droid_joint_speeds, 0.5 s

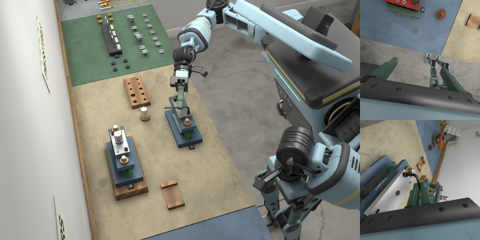R joints 106 72 -94 121 -63 27 48, 472 -182 1041, 35 80 -49, 15 47 87, 5. L joints 146 72 -92 109 112 -115 42, 376 398 1204, 0 0 -100, 0 -100 0, 110. Torso joints 457. Base. Camera 748 845 2060, -18 -67 -72, -95 29 -4

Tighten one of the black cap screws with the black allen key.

[0.24, 0.11, -0.29, 0.36, -1.66, -0.17, 1.88, 1.00, 0.01, 0.00, 0.00, 0.00, 0.00, 0.00, 0.00, 0.00, -0.001, 0.000, 0.000, 0.000]
